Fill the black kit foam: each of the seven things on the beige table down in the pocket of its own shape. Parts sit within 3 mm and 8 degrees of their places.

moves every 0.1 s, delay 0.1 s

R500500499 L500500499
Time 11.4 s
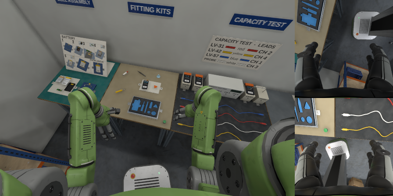C557 R559669323497600509599504485126t518426647i518574647m482574647r482426647e548632246 L455657311515599504510503401126t518574647i518426647m482426647r482574647e451618235

B502503496
B506511485
R499499500 B513521470
B520532456
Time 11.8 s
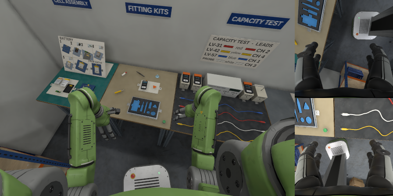C557 R558669324497600509599505485126t518426647i518574647m482574647r482426647e547632247 L454656311515599505510503401126t518574647i518426647m482426647r482574647e450618235

B527540444
B531547434
B535551427
L500500502 B536554424
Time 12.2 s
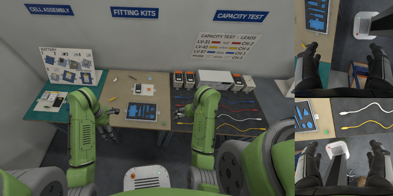C557 R558668324497600509599504485126t518426647i518574647m482574647r482426647e550632247 L454657311515599505510503401126t518574647i518426647m482426647r482574647e453618233

B536553424
B534551427
B531546434
B527540443
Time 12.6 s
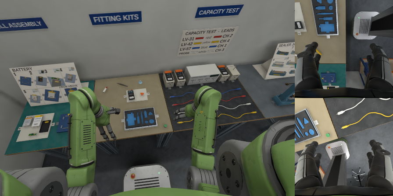C557 R559669323497600508599504485126t518426647i518574647m482574647r482426647e551632246 L455657311515599504510503401126t518574647i518426647m482426647r482574647e454618232

B521532455
B514522469
B506511484
hold
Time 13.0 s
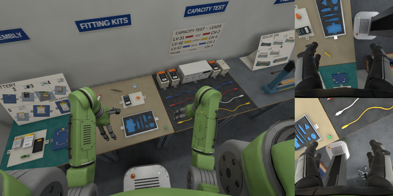C558 R560669323498600508599504485126t518426647i518574647m482574647r482426647e550631245 L456657310516599504510503401126t518574647i518426647m482426647r482574647e453618234

hold
hold
hold
hold
